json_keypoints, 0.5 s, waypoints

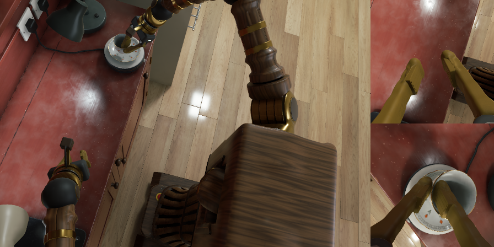R 509 -460 131, 47 31 -83, 67 -73 11, 3. L 519 -19 208, 20 -53 -82, -86 -49 11, 26. Camera 318 124 1037, -8 -37 -93, -96 -22 17
{"right": {"points": [452.1, -496.7, 229.8, 501.1, -451.2, 129.4, 516.6, -468.2, 132.0]}, "left": {"points": [495.9, 44.9, 306.8, 499.5, -30.1, 210.4, 539.2, -7.4, 205.2]}}

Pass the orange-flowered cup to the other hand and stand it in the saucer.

{"right": {"points": [450.0, -513.2, 226.1, 503.3, -472.2, 126.3, 515.7, -487.7, 128.5]}, "left": {"points": [496.2, 45.1, 306.8, 499.8, -29.9, 210.4, 539.4, -7.2, 205.2]}}
